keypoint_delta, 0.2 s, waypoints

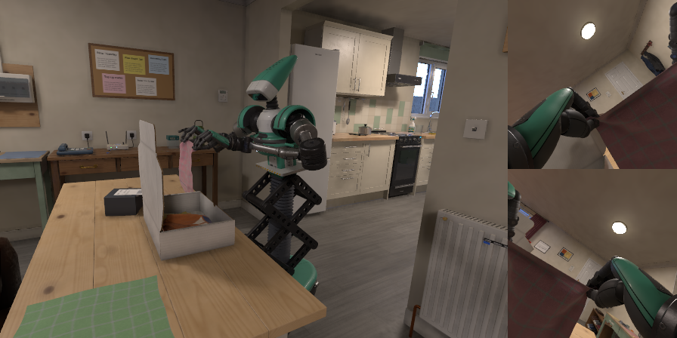R -329 157 1352, -73 44 -52, -36 -90 -26, 0, tips 12 41 124, 21 46 124, 3 46 125, -12 47 122, -28 86 110. L -239 164 1167, -81 52 -29, 49 86 18, 0, tips 15 -42 124, 21 -50 126, 6 -46 124, -13 -47 121, -28 -49 109. Base. Camera 1205, 1 21 98, 100 -3 0

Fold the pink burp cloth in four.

R499499500501502500501502500t508536480i497480489m503491495 L499498500505507501500499499t505465479i497524488m499509494r500500500l500500500 B453500500
